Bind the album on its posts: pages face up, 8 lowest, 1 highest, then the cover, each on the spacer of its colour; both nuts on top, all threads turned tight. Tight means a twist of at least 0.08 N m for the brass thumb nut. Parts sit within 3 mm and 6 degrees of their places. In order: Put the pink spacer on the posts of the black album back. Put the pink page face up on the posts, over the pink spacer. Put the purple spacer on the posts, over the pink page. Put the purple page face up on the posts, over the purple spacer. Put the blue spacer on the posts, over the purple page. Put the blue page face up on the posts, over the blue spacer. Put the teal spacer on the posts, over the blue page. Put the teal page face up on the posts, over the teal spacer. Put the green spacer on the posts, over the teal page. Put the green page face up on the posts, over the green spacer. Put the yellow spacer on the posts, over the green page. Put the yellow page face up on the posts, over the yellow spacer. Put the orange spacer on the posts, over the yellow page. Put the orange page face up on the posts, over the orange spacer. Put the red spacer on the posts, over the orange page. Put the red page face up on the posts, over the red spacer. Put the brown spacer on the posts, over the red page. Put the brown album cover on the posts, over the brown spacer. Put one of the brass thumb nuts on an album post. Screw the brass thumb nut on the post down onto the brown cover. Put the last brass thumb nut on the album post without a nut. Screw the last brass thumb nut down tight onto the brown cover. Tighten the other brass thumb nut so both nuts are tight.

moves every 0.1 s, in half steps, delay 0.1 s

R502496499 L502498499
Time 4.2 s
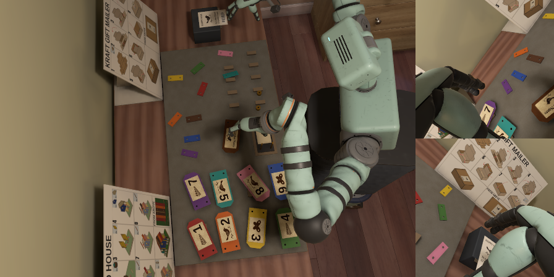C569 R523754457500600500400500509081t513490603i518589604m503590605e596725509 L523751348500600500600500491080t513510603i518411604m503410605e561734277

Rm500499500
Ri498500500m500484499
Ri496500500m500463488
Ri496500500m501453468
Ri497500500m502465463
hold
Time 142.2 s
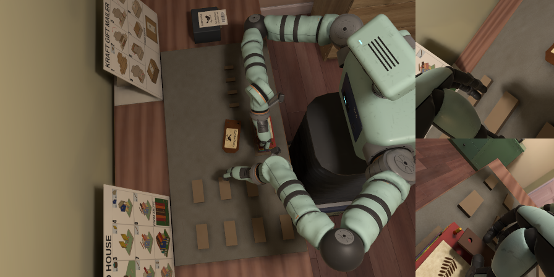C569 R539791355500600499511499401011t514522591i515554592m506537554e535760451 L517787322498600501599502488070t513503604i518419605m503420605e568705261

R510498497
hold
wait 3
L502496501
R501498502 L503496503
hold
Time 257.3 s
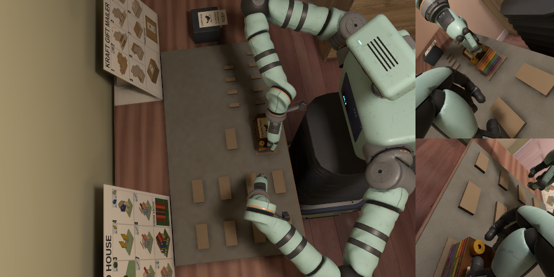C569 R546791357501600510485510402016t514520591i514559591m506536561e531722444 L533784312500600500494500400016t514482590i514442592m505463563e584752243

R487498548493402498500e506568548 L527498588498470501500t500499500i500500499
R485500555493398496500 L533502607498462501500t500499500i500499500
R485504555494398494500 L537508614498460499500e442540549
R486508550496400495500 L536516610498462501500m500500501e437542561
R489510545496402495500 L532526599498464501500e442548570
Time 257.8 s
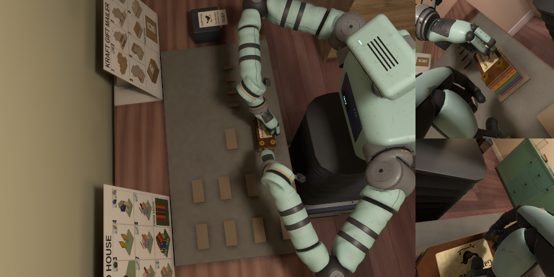C569 R542792370498600502571503429016t514520591i514560591m506536562e533736454 L540785336501600497524497403014t514479591i514442591m505463562e574759251

R492510536498414494500 L528530577500470500500e459562569
R494510527501432498500 L521528556500478500500e480576565
R496508516502458499500 L512520534500488500500e495560545
R500502506502480499500 L507510517e503532522
R503504503 L504506507500498500500e505520511
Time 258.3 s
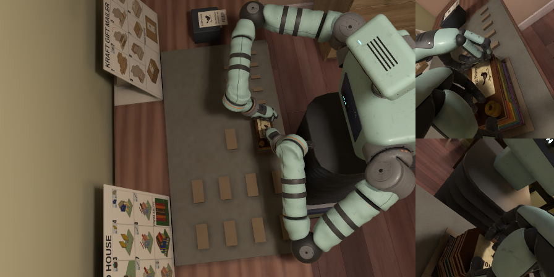C569 R539795378502600499600498491016t514520591i514560591m506536562e530739447 L546793354502600496546496411014t514479591i514442591m505464563e564774267

R502506501 L502506501e508518506
R502508499 L502504499
R500510500 L502504499
hold
Ri500499501
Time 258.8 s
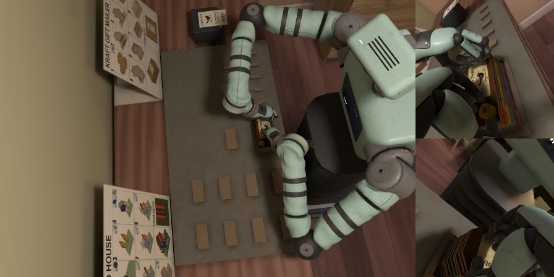C569 R539796378501600499600499494016t514520590i514560591m506536562e530740446 L547795355502600496547496412014t514479591i514442591m505464563e566778269

Ri500500501
R502508501t500502500i500498500
Rt500504500i500496500m500500498
Rt500505499i500495499m500500497
Rt500504500i500497500
Rt500501501i500499501m500500497
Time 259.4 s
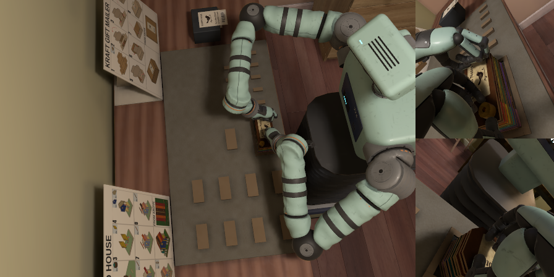C569 R539796378501600500600499494011t514523588i515556589m506536560e530740446 L546795355502600496547496412014t514479591i514442591m505464563e566778269

Rt500498502
Ri499502502m500500497 L500498500
Rt500496502
Ri499503502m499500500
Rt500496502m500500502
Ri499504502m500500503 Lt501495500i501505500
L502496501
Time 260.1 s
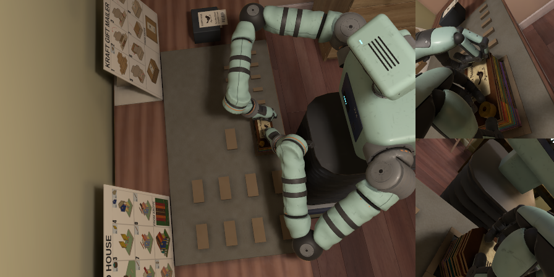C569 R540796378502600500600498494009t514524588i515555589m505536557e530740446 L546795355502600496547496412014t514479591i514442591m505464563e566778269

Rt500496502m500500502 Li500505500
R501506502 Li500505500
Lt499503500i500505500
Rm500500501 Lt500497498i501505498m500500499
L502498499500502500500t501490494i502510493m500500497
L502498499500508500500t502483491i504516489
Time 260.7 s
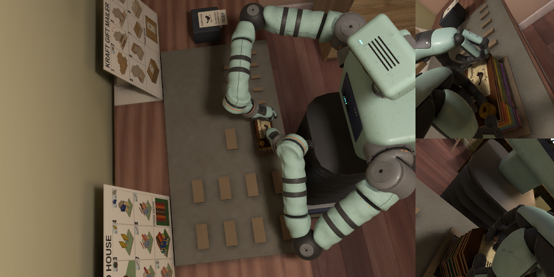C569 R540796378502600500600498494011t514523588i515556589m505536560e530740446 L546795355502600496547496412007t514476591i515448592m505464562e566778269

Rm500500501 L502498499500512500500m500500497
L502496499501518502500t502483492i504517490m500500497
L502496499500526500500
L500498500500532500500i504518489m500500497
L500498500500534500500t502484491
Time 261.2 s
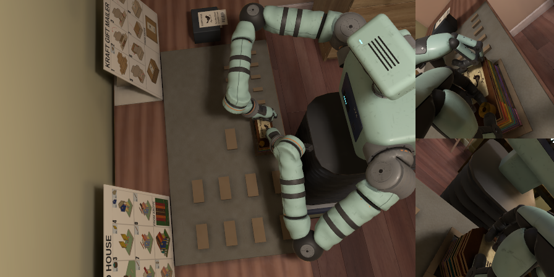C569 R540796378502600500600498494010t514523588i515556589m505536561e530740446 L546795355501600496534496406005t514474590i515448592m505463558e566777268

L500498500500534500500
L501498502500534500500m500500498
L502498501500536500500
L502498499500536500500
L502498499500534500500t502487493i503515491m500499498
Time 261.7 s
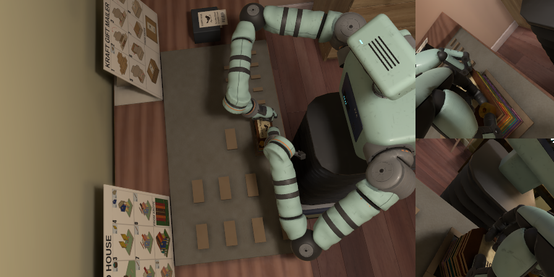C569 R540796378502600500600498494011t514523588i515556589m505536561e530740446 L546795355500600496502496400005t514474590i515448592m505463555e564775269

L500498500500534500500
L502498499500536500500t502485492i503516490
L502498501500534500500t502484491i503518488
L502498501498534501500
L502498499498536501500
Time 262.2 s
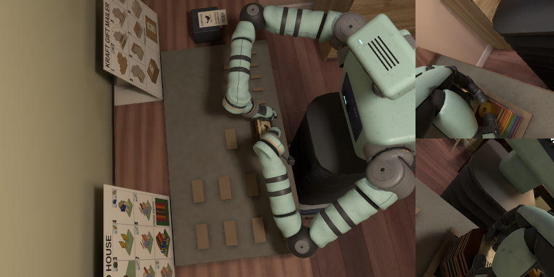C569 R540796378502600500600498494011t513523588i515556589m505536561e530740446 L546795355499600497469497405006t514474590i516449592m505462553e560771270

L502498499500534500500
L502498499500532500500
L502498499500530500500
L502498499500522500500
hold
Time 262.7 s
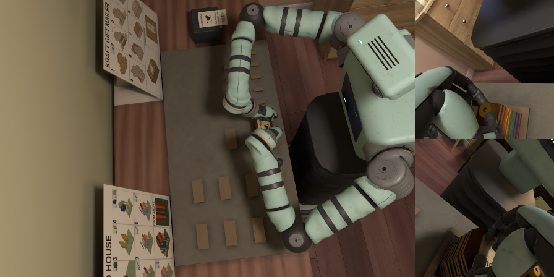C569 R540796378502600500600498494011t513523588i515556589m505536561e530740446 L546795356498600497441496419006t516474590i515449592m505462553e556766274

hold
L502498499501516502500
L502498499501532502500
L504498499498536501500
L504498499498530501500
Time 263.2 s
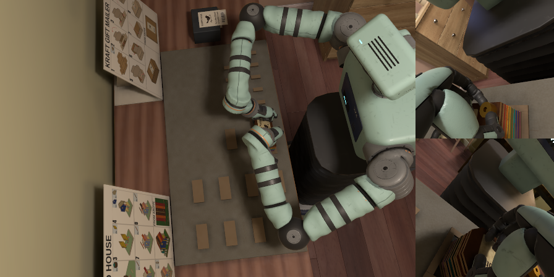C569 R540796378502600500600498494011t513523588i515556589m505536561e530740446 L546795356497600498429496430006t517474590i515449592m505462553e554764276

L502498499500518500500
hold
hold
L504498499500506500500
L504498499498512501500
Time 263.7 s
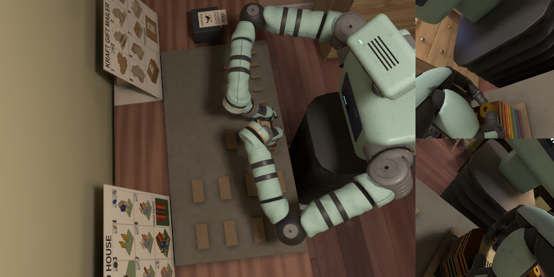C569 R540796378502600500600498494011t513523588i515557589m505536561e530740446 L546795356497600498419496441006t517474590i515449592m505462553e551761278

L502498499498514501500
L502498499500512500500
Lt498485493i504516490
L501498498498502501500t498484492i504516489
Lt498484491i504517488
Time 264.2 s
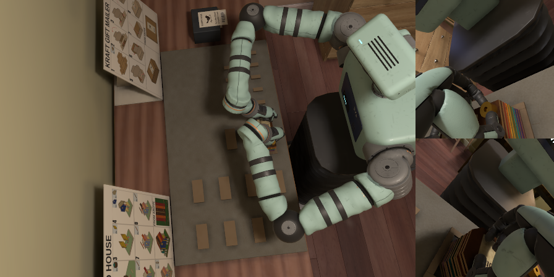C569 R540796378502600500600498494011t513523588i515557589m505536561e530740446 L547795356497600499414496449006t517474590i515449592m505462553e550759280

hold
L502498499500500500500
hold
hold
hold
L502498499500500500500
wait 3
Lt499485492i504517489
L502498499501494502500t499492496i502509495
L501498498501486502500t500501500i500501500
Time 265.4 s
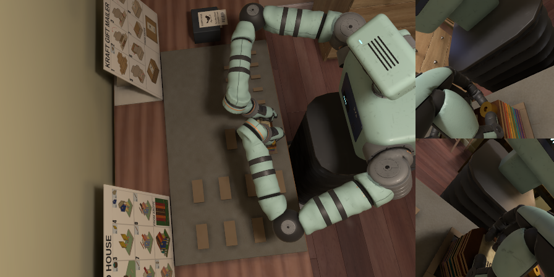C569 R540796378502600500600498494011t513523588i515557589m505536561e530740446 L547795356497600498414497450005t516474590i515449592m505462553e550759280

L501498498499472502500i500499500
L499498498498456501500t500502500i500498500
L499498498500434500500t500502500i500498500
L500498500500414500500t500504500i499497499
L500498500500406500500t500502500
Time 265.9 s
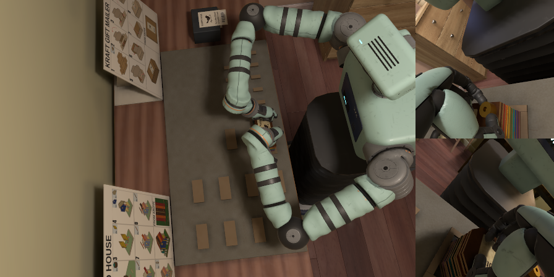C569 R540796378502600500600498494011t513523588i515557589m505536561e530740446 L546795355497600497436496423009t516476590i515447592m505462553e555764274

L499498498500406500500i500497500m500500502e544546472
L500498500500406500500t499499500m500500505
L500498500502408499500i500499500m500502506
L502498499502422501500m500501506
L502498499500440500500m500500505
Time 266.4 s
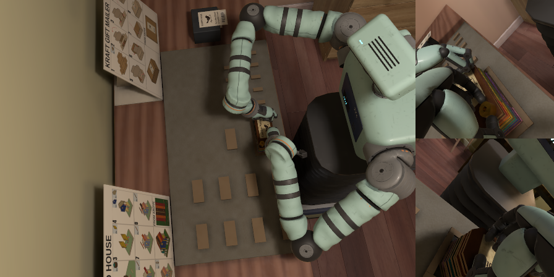C569 R540796378502600500600498494011t513523588i515556589m505536561e530740446 L546795355501600496520496402012t515478591i515443592m505463557e565775268

L501498502500466500500
hold
hold
hold
Lt500495500i501505500
hold
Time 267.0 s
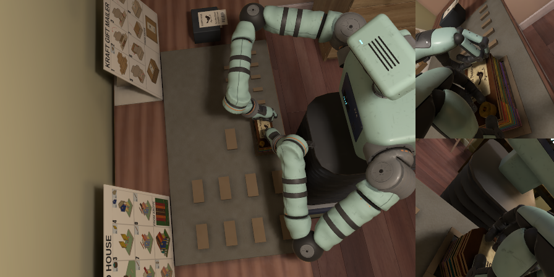C569 R540796378502600500600498494011t513523588i515556589m505536561e530740446 L546795355501600497547496412012t515478591i514443592m505463562e566777268

Li501505500
Lt499503500i500505500
Lt500499498i500504498
Lt501489494i502511493m500500498
L502498499500504500500t502481490i504517488m500500497
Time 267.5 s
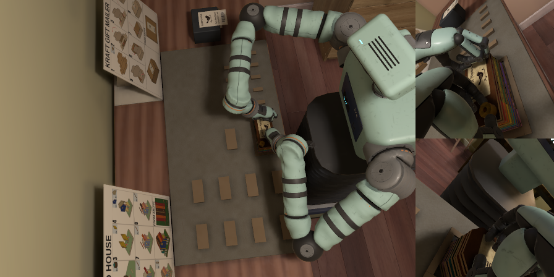C569 R540796378502600500600498494011t513523588i515556589m505536561e530740446 L546795355501600497547496412006t515475590i515449592m505463562e566777268

L502498499500508500500t502480489i504519486
L502498501500514500500t502479489i504521486m500500497
L502498501500520500500
L502498501499526498500t502479488m500500497
L502498501499530498500i504521484
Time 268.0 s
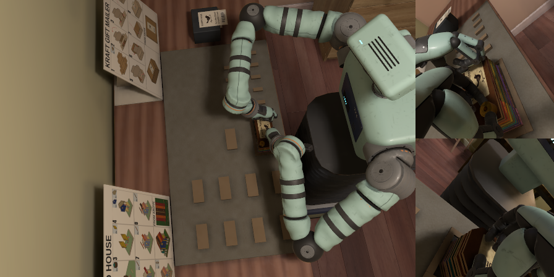C569 R540796378502600500600498494011t513523588i515556589m505536561e530740446 L546795355501600497535497406005t516473590i515449592m505463558e566776268

L502498501500532500500
L502500501500532500500m500500498
L504500501498528501500
L504500501498522501500
L504500501500514500500t499480487i505521484m500499498
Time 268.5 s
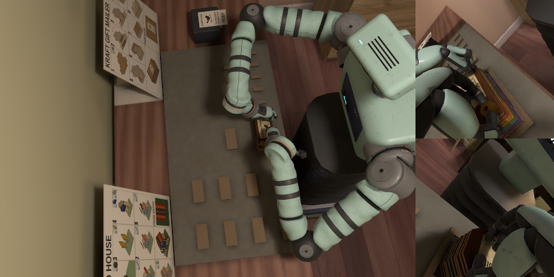C569 R539796378502600500600498494011t513523588i515557589m505536561e530740446 L546795355500600496509496400005t518473591i515449592m505463555e564774268

hold
hold
L504500501500510500500
L504500501500520500500
L504500501500522500500
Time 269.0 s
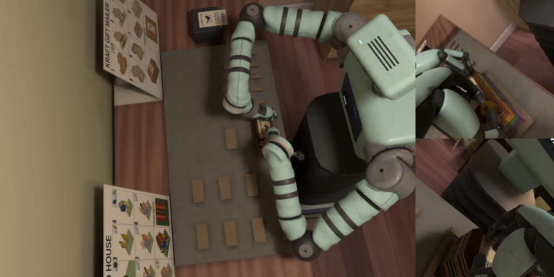C569 R540796378502600500600498494011t513523588i515557589m505536561e530740446 L546795355500600496501496400005t519473591i515449592m505462553e564774268

L504500501500520500500
L506500500
Lt495480487
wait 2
L504498501t498489495i503512493
L502498499500500500500t501500500i500501500
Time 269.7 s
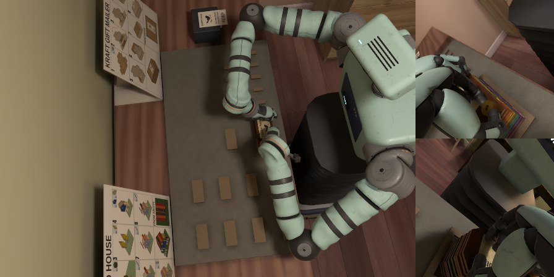C569 R539796378502600500600498494011t513523588i515557589m505536561e530740446 L546795355499600497491496400005t521473591i515449593m505462553e563773268

L502498499t500501500i500499500
L502496499t499502500i498498500
L502490499t499503500i499498500
L500484500t499503500i499497500
L498482501t497504500i499495499m500501503
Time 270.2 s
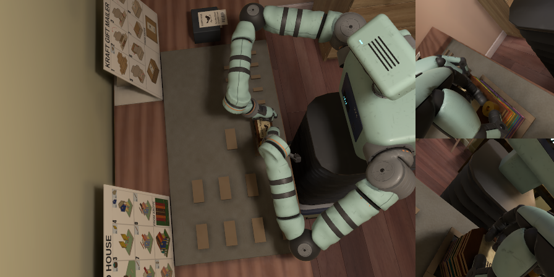C569 R540796378502600500600498494011t513523588i515556589m505536561e530740446 L546793355499600497491497400009t521476591i514446593m505462553e563772268

L498484501500496500500t496503500i500496499m500500505
L496490499500488500500t495501500i500498499m500500505
L489496499500478500500i500500499m500500505
L483498499500468500500m500501504
L479500498500460500500t499500500m500501504
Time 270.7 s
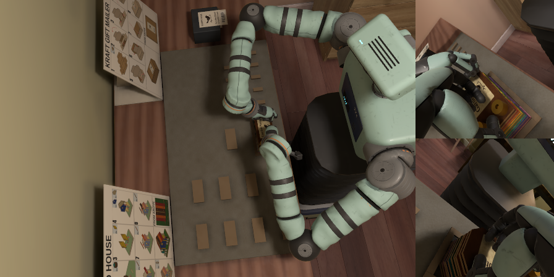C569 R540796378502600500600498494011t513523588i515556589m505536561e530740446 L544791355500600497503497400013t515478591i514442592m505463559e562771268

L477502499500454500500t499500500
L479504498500454500500
L482506497500462500500
L485506498500470500500
L492504500498482501500
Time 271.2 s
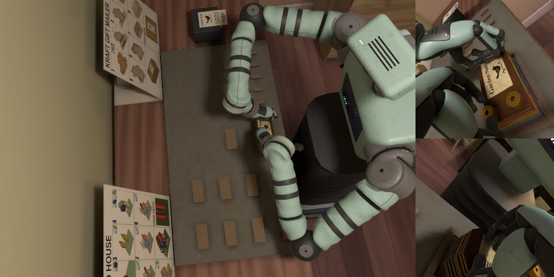C569 R540796378502600500600498494011t513523588i515556589m505536561e530740446 L538793354502600497541497409013t514478591i514442591m505464562e564774268

L496502501498492501500
L498502501
L500506500
L502506501
L502502501
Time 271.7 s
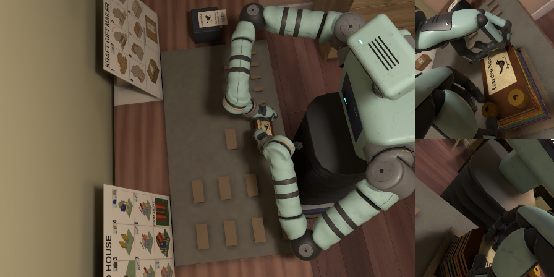C569 R540796378502600500600498494011t513523588i515556589m505536561e530740446 L537794354502600496547496412013t514478591i514442591m505464562e564775269

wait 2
L502500499t500495500i500505500
hold
Li500505500
Li500505500
Lt500503500i500501500
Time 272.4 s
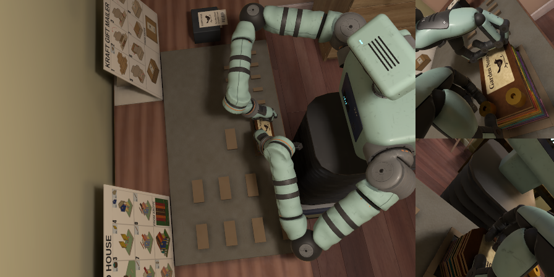C569 R540796378502600500600498494011t513523588i515556589m505536561e530740446 L537795354502600496547496412006t514474591i515447592m505464562e564775268

Lt500495496i501507496m500500499
L502498501500504500500t502487492i503514491m500500497
L502498501500508500500t502481490i504518488
L502496501500516500500m500500497
L502496501500522500500t502481490i504520487m500500497
L502498501500528500500
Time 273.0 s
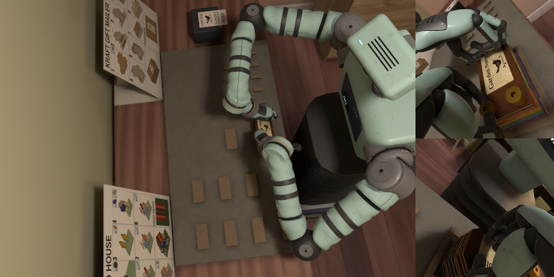C569 R539796378502600500600498494011t513523588i515556589m505536561e530740446 L537795354501600496541496409005t515473590i515448591m505464559e564775268

L502498501500534500500m500500497
L503498503500536500500
L503498503500536500500
L504498501500536500500m500500498
L504498501500534500500
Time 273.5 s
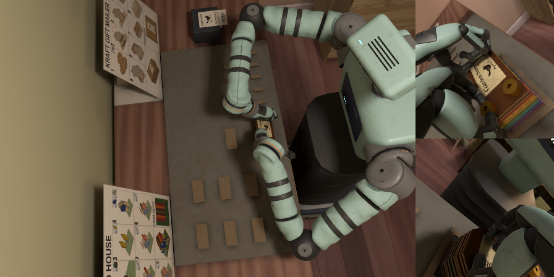C569 R539796378502600500600498494011t513523588i515556589m505536561e530740446 L537795354500600496511496401004t516473590i515449592m505464555e563773269

L505498503500534500500
L505498503500536500500m500499499
L504498501498536501500
L504498501498536501500
L504498501500532500500
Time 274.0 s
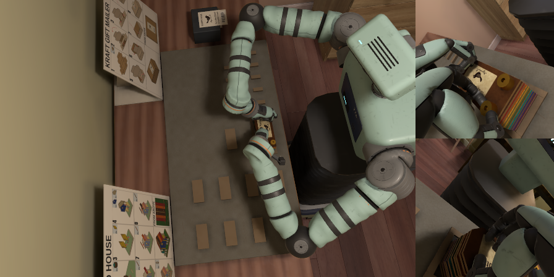C569 R539796378502600500600498494011t513523588i515556589m505536561e530740446 L536795354499600496479496402005t517473590i515449592m505463553e559769271

L504500501500526500500
L506500500500516500500
hold
hold
L506500498500510500500
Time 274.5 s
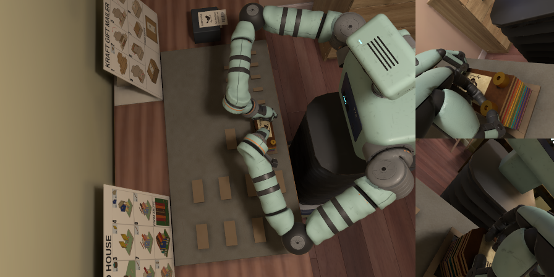C569 R539796378502600500600498494011t513523588i515556589m505536561e530740446 L536795354498600497462496408005t519473590i515449592m505463553e557767272

L506500498500520500500
L506500500498522499500t497482489i505520485m500500499
L506500498498520501500
L506500498500512500500
hold
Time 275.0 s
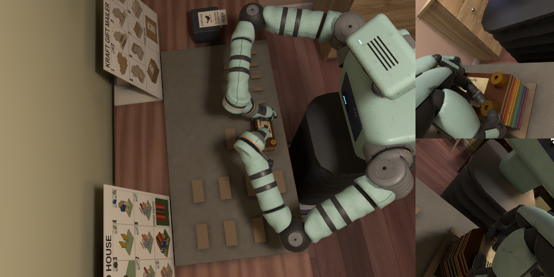C569 R539796378502600500600498494011t513523588i515556589m505536561e530740446 L536795355498600497450496414005t520473590i515448592m505463553e555764274

Lt495481489
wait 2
Lt495482489
R502502501t501497502i500503502 L504498499t497491495i502511494
R502498501t500495502i499505502m500500501 L502498499500500500500t500501500i500501500
Rt500494502i499506502 Li500499500
R502498499t500494501i499506501 L502496499t500502500i500498500
R502488499t500495501i499505501 L502486499t500503500i500497500
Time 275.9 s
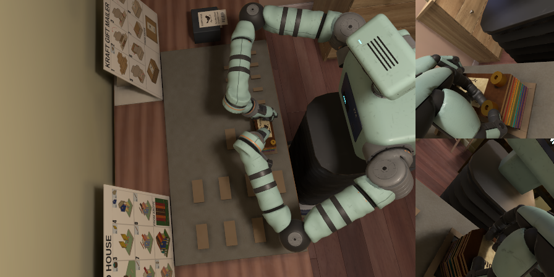C569 R540796379502600500600498494016t513519590i514560590m505536562e530740446 L536795355498600497450496414006t521474591i515448592m505463552e555764274

R502474501500504500500t500496501i499504501 L500474500t500504500i500496500
R502452501500520500500t500499500i500501500 L502458499t497505500i499494499m500501504
R502434501500538500500 L504448499t495503500i499496499m500500505
R502434501500566500500i500499500 L502460493t495502500m500499506
R501448504500590500500 L500478485m500500505
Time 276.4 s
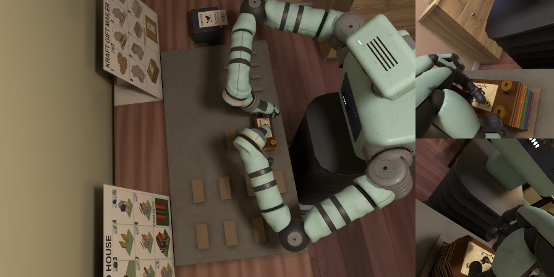C569 R539786378501600499598499479023t513515590i513564591m505536562e532734451 L536787354498600497449496414014t518479591i514442592m505463555e553760274

R497468511500598500500e542472583 L499490469t498500500m500500504
R494484521498596501500e551474583 L496496453t499500500m500501503
R487494531498576501500e551478572 L496498439t499500500
R482496543498550499500 L496498426
R480498552499524498500 L494498420m500500501
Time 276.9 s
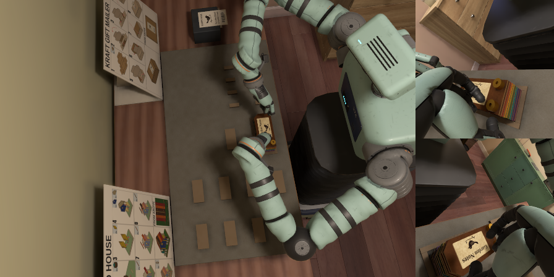C569 R537779383500600499550499413023t513515590i513564592m505536562e544726472 L535784344498600497449496414015t515480591i514441592m505464561e557757266

R476500560502508499500 L494498418
R473498561 L492498421
R473498563 L492498421
R478498559 L494498426
R480498552 L496498434
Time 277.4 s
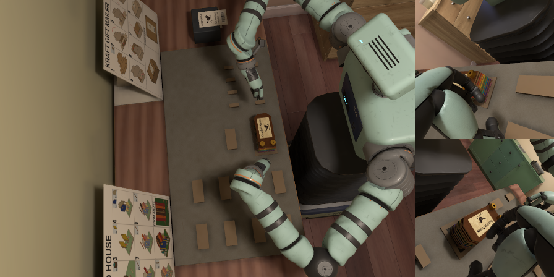C569 R530779399500600498539498408023t513515590i513564592m505536562e554725483 L533784322498600497449497414015t514480590i514441592m505464562e569752253

R485498538500500500500 L499498450
R489498526 L500498465
R495498516 L500498479
R498498507 L500498492
L501498498
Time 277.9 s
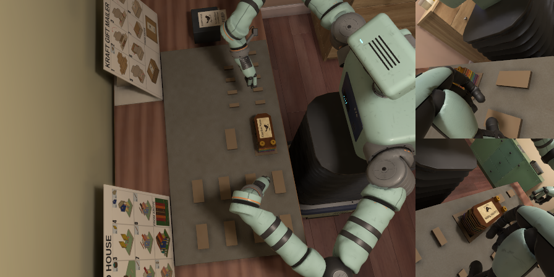C569 R526779409500600498539498408023t513515590i513564592m505536562e559725487 L532784309498600497449496414015t514480590i514441592m505464562e575748248

hold
hold
hold
hold
hold
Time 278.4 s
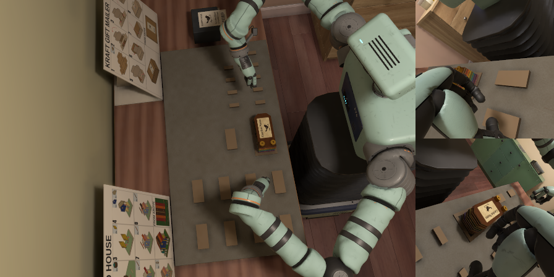C569 R526779409500600498539498408023t513515590i513564592m505536562e559725487 L532784309498600497449496414015t514480590i514441592m505464562e575748248

hold
hold
hold
